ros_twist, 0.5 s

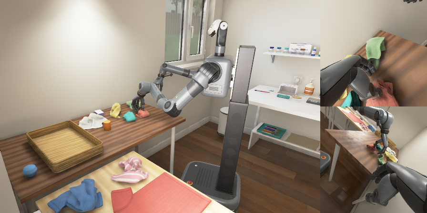R 584 -283 841, 0 1 -100, 22 98 1, 40, tips 17 18 124, 26 76 124, 6 75 125, -15 75 121. L 608 54 786, -10 5 -99, -90 43 11, 48, tips 17 -14 124, 26 -78 125, 6 -79 125, -15 -79 121. Base. Camera -83 1379 1378, 34 -87 -36, -93 -37 2

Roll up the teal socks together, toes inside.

right_twist: {linear: {x: 0.000, y: 0.000, z: 0.000}, angular: {x: 0.00, y: 0.00, z: 0.00}}
right_gripper: {position: 0.040}
right_thumb: {thumb_x: 0.000, thumb_y: 0.000, thumb_z: 0.000}
right_index: {index_x: 0.000, index_y: 0.000, index_z: 0.000}
right_middle: {middle_x: 0.000, middle_y: 0.000, middle_z: 0.000}
right_ring: {ring_x: 0.000, ring_y: 0.000, ring_z: 0.000}
left_twist: {linear: {x: -0.013, y: 0.006, z: 0.050}, angular: {x: -0.06, y: -0.11, z: 0.00}}
left_gripper: {position: 0.057}
left_thumb: {thumb_x: 0.000, thumb_y: 0.007, thumb_z: 0.000}
left_index: {index_x: 0.001, index_y: -0.010, index_z: 0.000}
left_middle: {middle_x: 0.000, middle_y: -0.008, middle_z: 0.000}
left_ring: {ring_x: -0.001, ring_y: -0.008, ring_z: 0.000}
cmd_vel: {linear: {x: 0.000, y: 0.000}, angular: {z: 0.000}}
